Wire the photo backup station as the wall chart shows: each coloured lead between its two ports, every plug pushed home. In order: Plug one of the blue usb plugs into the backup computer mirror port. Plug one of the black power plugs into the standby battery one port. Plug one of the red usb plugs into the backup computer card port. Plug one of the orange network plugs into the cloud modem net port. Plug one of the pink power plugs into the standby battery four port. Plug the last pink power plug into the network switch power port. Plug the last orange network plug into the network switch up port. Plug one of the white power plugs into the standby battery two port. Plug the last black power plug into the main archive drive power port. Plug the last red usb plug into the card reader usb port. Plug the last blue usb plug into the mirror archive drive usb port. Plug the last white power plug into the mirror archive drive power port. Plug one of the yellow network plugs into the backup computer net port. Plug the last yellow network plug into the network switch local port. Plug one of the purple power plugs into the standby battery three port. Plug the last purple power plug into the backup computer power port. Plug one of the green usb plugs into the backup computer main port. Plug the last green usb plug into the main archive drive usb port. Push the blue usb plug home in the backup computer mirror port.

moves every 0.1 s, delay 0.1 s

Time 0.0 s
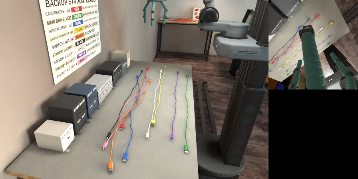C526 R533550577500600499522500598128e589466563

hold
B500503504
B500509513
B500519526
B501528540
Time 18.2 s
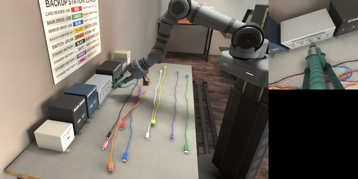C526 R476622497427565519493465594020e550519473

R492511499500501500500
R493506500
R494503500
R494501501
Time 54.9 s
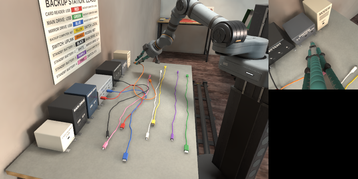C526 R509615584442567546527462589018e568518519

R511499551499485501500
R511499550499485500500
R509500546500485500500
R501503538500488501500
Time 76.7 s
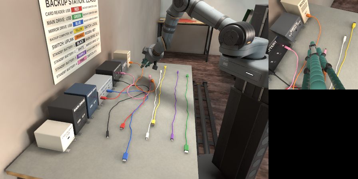C526 R519615566470567568567464565024e560513497

R517508502500519500500
R518513503501519500500
R517516502501518499500
R514514501500515499500
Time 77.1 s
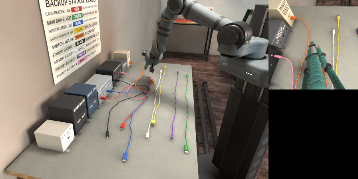C526 R527620566490567574582463544024e553515496

R510510501500512500500
R506506501
R503503500500502500500
R501501500
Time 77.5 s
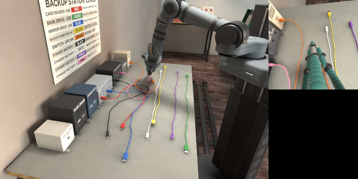C526 R530624567500567574587463533024e549520496

hold
hold
hold
R499510501500501500500
R498520502500502500500
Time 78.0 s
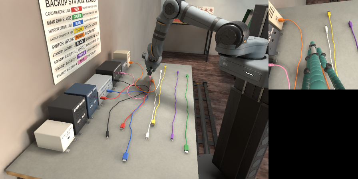C526 R530624567501567574587463532024e549520497

R498522502500502500500
R499518502500501500500
R500513500
R500509499
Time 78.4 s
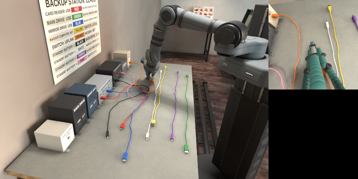C526 R530633568503567574588463530024e546528499

hold
R499502500
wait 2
R499503500500500500490
R500504500500500500490
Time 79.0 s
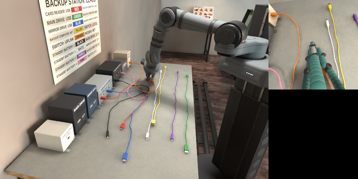C526 R530634568503567574588463530024e545530499

R500504500499500500490
R500503501499500500480
hold
hold
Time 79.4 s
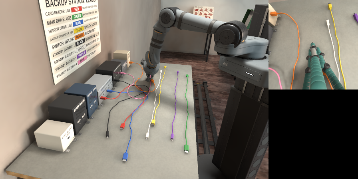C526 R530635567503567574588463530014e545530499

R500489501
R499476501500498500500
R497471502500494500500
R494473503500490500500e515477497
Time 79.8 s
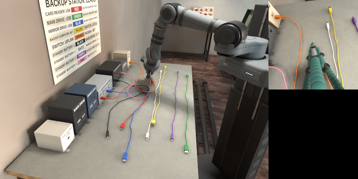C526 R529628568501567574587463533013e546526498

R492477505500486500500e520480499
R490480506500484500500
R489483507500483500500
R488486506500482500500
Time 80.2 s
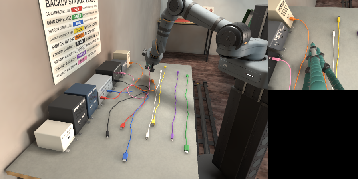C526 R525618570485567573578463550013e554517498

R489492506500482500500
R489496505500481501500
R489498505500481501500
R489500505500482501500
